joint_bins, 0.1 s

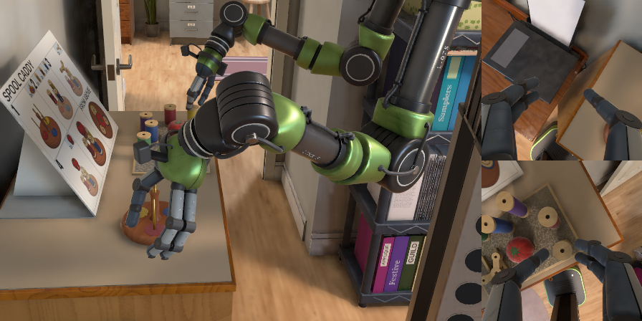R joints 6 7 100 43 -87 92, 587 -192 1064, 33 2 -94, -15 -99 -7, 38, tips 0 -28 145, 12 27 146, -12 27 146. L joints 45 6 116 40 -92 92, 487 522 1157, 35 35 -87, 71 -71 0, 67, tips 0 43 145, 12 -42 146, -12 -42 146. Torso joints 827. Base. Camera 274 1143 1629, 12 -87 -47, -99 -16 5

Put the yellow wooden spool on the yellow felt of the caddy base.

128 127 125 128 131 126 78 128 128 128 128 128 128 128 128 128 128 128 128 128 128 128 137 128 128 128 128 128 128 128 128 128 128 128 128 128
